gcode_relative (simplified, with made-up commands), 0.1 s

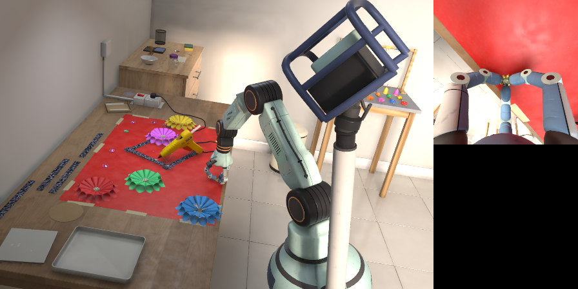R 271 -450 752, 1 -1 -100, 51 -86 2, 16, tips 0 -17 132, 14 8 131, -13 8 131. Base. Camera 222 1124 1722, 4 -89 -45, -99 -11 13

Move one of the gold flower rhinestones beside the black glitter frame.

G91 G1 X-5.9 Y0.3 Z-0.2 A0.3 B-0.1 C0.0 S21.9
M100 (middle) -0.9 0.2 0.3
